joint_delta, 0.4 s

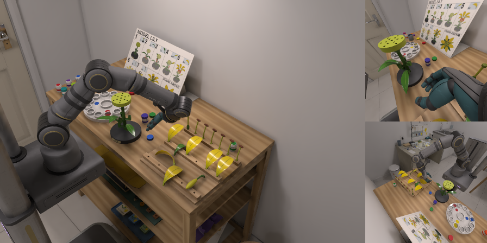R joints 29 37 -8 89 34 87 -64, 388 -116 133, -65 38 -66, 72 59 -37, 24, tips 13 21 104, 17 57 105, 3 57 105. Torso joints 591. Base. Camera -243 -942 1022, 54 55 -64, 71 -70 0

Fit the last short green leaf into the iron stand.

R558519554461474456167499t500500500i500500500m500500500 B500500500
